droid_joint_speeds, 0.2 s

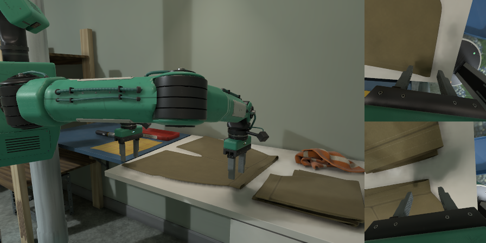R joints 96 55 -106 85 94 -79 101, 645 -407 55, 0 -1 -100, -95 -31 1, 60. L joints 89 14 -98 116 86 -82 33, 405 -35 48, -1 0 -100, -94 -35 1, 57. Torso joints 535. Base. Camera 72 -962 383, 53 83 -19, 84 -54 0

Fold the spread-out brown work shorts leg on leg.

[-0.02, -0.04, -0.17, -0.03, 0.02, 0.19, 0.00, 0.45, -0.06, -0.01, -0.06, -0.02, -0.09, 0.04, 0.01, 0.48, -0.002, 0.000, 0.000, 0.00]
